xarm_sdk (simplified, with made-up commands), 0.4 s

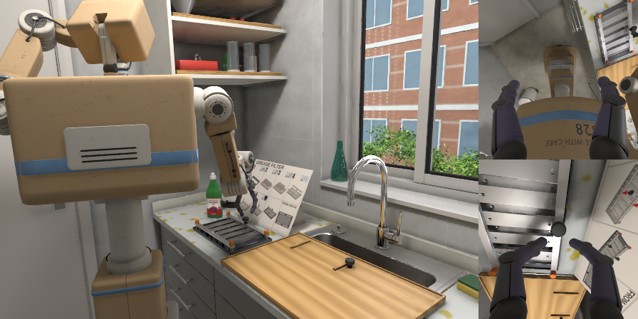R 374 -442 89, 0 -2 -100, 43 -90 2, 36, tips 0 -26 146, 0 26 146. L 285 15 504, 0 0 -100, 0 -100 0, 126, tips 0 75 146, 0 -74 147. Base. Camera -926 -156 552, 97 -19 -17, -20 -98 -4
right.set_servo_cartesian([373.6, -442.5, 88.8, 178.9, 0.7, 25.3])
right.set_gripper_position(241)
right.move_thumb(0.0, -26.5, 145.7)
right.move_index(0.0, 25.9, 146.3)
left.set_servo_cartesian([284.6, 14.6, 503.7, -179.9, 0.1, 0.0])
left.set_gripper_position(850)
left.move_thumb(0.0, 74.6, 146.0)
left.move_index(0.0, -74.0, 146.6)
base.move(0.0, 0.0, 0.0)

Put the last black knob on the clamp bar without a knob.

right.set_servo_cartesian([295.8, -478.0, 87.3, 175.5, 3.8, 34.4])
right.set_gripper_position(261)
right.move_thumb(0.0, -28.0, 145.6)
right.move_index(0.0, 27.3, 146.3)
left.set_servo_cartesian([284.2, 14.3, 503.8, -179.8, 0.0, 0.0])
